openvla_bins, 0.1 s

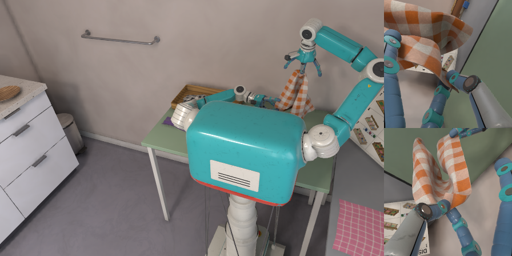R 496 -258 1314, 14 59 79, 46 -75 48, 0, tips 0 -5 124, 75 0 122, 0 6 122, -75 0 122. L 438 -100 1512, 83 42 -38, -55 76 -36, 0, tips 0 7 126, 76 0 122, 0 -4 127, -76 0 122. Base. Camera 1095, -9 -78 -62

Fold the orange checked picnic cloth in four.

129 129 128 128 128 128 0 128 128 128 128 128 128 128 128 128 128 128 128 127 127 127 128 123 130 0 128 128 128 128 128 128 128 128 128 128 128 128 128 128 128
